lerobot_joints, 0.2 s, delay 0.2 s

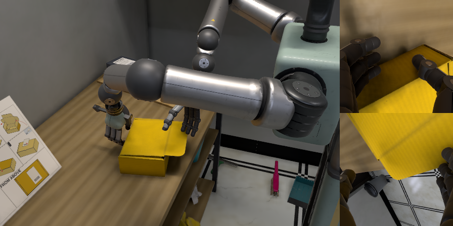R joints 112 25 -111 129 -41 -11 -56, 422 70 138, 21 52 -83, -31 -77 -56, 120, tips 0 -70 145, 23 68 147, 0 68 147, -23 68 146. L joints 105 21 -124 79 -42 24 -122, 645 59 58, 8 -35 -93, -17 -93 34, 44, tips 0 32 145, 23 -30 147, 0 -30 147, -23 -30 146. Torso joints 688. Base. Camera 108 959 799, 30 -79 -54, -94 -35 -2
{"right_j1.pos": 112.1, "right_j2.pos": 24.7, "right_j3.pos": -110.8, "right_j4.pos": 129.3, "right_j5.pos": -40.9, "right_j6.pos": -11.1, "right_j7.pos": -56.0, "right_grip.pos": 95, "right_thumb_x.pos": 0.0, "right_thumb_y.pos": -69.6, "right_thumb_z.pos": 144.9, "right_index_x.pos": 23.0, "right_index_y.pos": 68.2, "right_index_z.pos": 146.8, "right_middle_x.pos": 0.0, "right_middle_y.pos": 68.3, "right_middle_z.pos": 147.4, "right_ring_x.pos": -23.0, "right_ring_y.pos": 68.2, "right_ring_z.pos": 146.4, "left_j1.pos": 104.8, "left_j2.pos": 20.6, "left_j3.pos": -123.9, "left_j4.pos": 79.2, "left_j5.pos": -42.1, "left_j6.pos": 24.0, "left_j7.pos": -122.2, "left_grip.pos": 35, "left_thumb_x.pos": 0.0, "left_thumb_y.pos": 31.9, "left_thumb_z.pos": 145.2, "left_index_x.pos": 23.0, "left_index_y.pos": -30.2, "left_index_z.pos": 146.7, "left_middle_x.pos": 0.0, "left_middle_y.pos": -30.0, "left_middle_z.pos": 147.0, "left_ring_x.pos": -23.0, "left_ring_y.pos": -29.9, "left_ring_z.pos": 146.1, "t1.pos": 687.8, "forward.pos": 0.0, "left.pos": 0.0, "turn_left.pos": 0.0}

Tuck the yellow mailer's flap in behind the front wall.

{"right_j1.pos": 105.7, "right_j2.pos": 23.3, "right_j3.pos": -115.5, "right_j4.pos": 128.2, "right_j5.pos": -36.8, "right_j6.pos": -18.4, "right_j7.pos": -61.2, "right_grip.pos": 95, "right_thumb_x.pos": 0.0, "right_thumb_y.pos": -69.3, "right_thumb_z.pos": 145.3, "right_index_x.pos": 23.0, "right_index_y.pos": 68.2, "right_index_z.pos": 146.9, "right_middle_x.pos": 0.0, "right_middle_y.pos": 67.6, "right_middle_z.pos": 146.3, "right_ring_x.pos": -23.0, "right_ring_y.pos": 68.3, "right_ring_z.pos": 146.3, "left_j1.pos": 104.9, "left_j2.pos": 21.6, "left_j3.pos": -123.6, "left_j4.pos": 81.6, "left_j5.pos": -42.1, "left_j6.pos": 22.4, "left_j7.pos": -121.4, "left_grip.pos": 36, "left_thumb_x.pos": 0.0, "left_thumb_y.pos": 32.9, "left_thumb_z.pos": 145.2, "left_index_x.pos": 23.0, "left_index_y.pos": -29.7, "left_index_z.pos": 146.9, "left_middle_x.pos": 0.0, "left_middle_y.pos": -29.6, "left_middle_z.pos": 146.9, "left_ring_x.pos": -23.0, "left_ring_y.pos": -29.9, "left_ring_z.pos": 146.0, "t1.pos": 688.5, "forward.pos": 0.0, "left.pos": 0.0, "turn_left.pos": 0.0}
